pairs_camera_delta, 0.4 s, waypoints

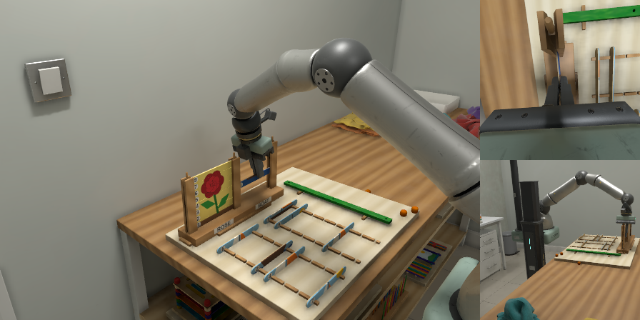R 53 35 1110, 21 80 57, 73 26 -63, 3. Base. Camera 593, -2 -92 -40

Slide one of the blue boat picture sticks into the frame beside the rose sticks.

position x=+1 y=+45 z=+20 rotation rx=+0.1 ry=-0.1 rz=+0.1 grip=-3 | base forward=+0 left=+0 turn_left=+0.0
